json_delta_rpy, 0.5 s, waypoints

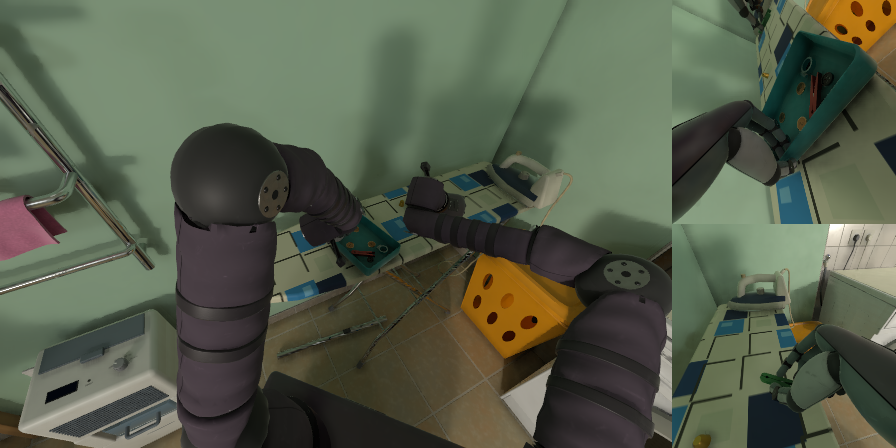R 764 -68 858, 55 16 -82, 28 -96 0, 1, tips 16 30 139, 15 55 140, 7 36 71, -9 34 63, -22 33 56. L 569 219 812, 25 40 -88, -85 53 0, 0, tips 15 -33 140, 20 -48 140, 4 -47 140, -13 -47 137, -27 -45 121. Camera 50 27 1448, 66 23 -72, 33 -94 0

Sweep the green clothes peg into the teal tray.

{"right": {"position": {"x": -44.1, "y": 50.9, "z": 0.0}, "rotation": {"roll": -0.6, "pitch": 0.5, "yaw": 14.8}, "grip": 0.00, "thumb": {"thumb_x": 0.3, "thumb_y": 5.1, "thumb_z": -1.0}, "index": {"index_x": 0.5, "index_y": -5.0, "index_z": -1.6}, "middle": {"middle_x": -0.1, "middle_y": 0.2, "middle_z": -0.1}, "ring": {"ring_x": 0.0, "ring_y": 0.0, "ring_z": 0.1}, "little": {"little_x": 0.0, "little_y": 0.0, "little_z": 0.1}}, "left": {"position": {"x": 0.1, "y": -0.4, "z": 0.3}, "rotation": {"roll": -0.1, "pitch": -0.1, "yaw": 0.6}, "thumb": {"thumb_x": -0.5, "thumb_y": -7.1, "thumb_z": -2.0}, "index": {"index_x": 0.0, "index_y": 1.0, "index_z": 0.0}, "middle": {"middle_x": 0.5, "middle_y": 4.9, "middle_z": -2.8}, "ring": {"ring_x": 0.5, "ring_y": 2.5, "ring_z": -1.1}, "little": {"little_x": 0.0, "little_y": -0.8, "little_z": 0.0}}}
